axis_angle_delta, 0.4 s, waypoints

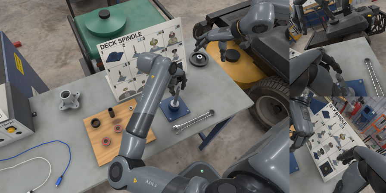R 481 -199 248, 1 0 -100, 94 35 1, 96, tips 17 -13 122, 29 106 123, 6 107 125, -18 107 121. L 463 -17 159, -30 -1 -95, -16 99 4, 19, tips 17 -22 124, 26 -71 125, 6 -44 74, -13 -40 66. Base. Camera 183 351 822, 43 -30 -85, -59 -81 -1

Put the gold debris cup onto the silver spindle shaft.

right position: 0.0 0.0 0.0
left position: 3.5 4.2 -0.9; rotation: -0.14 0.32 0.94 5.3; gripper: 2.0; thumb: 0.0 0.0 0.0; index: 0.0 0.1 0.0; middle: 0.0 0.0 0.0; ring: 0.0 0.0 0.1
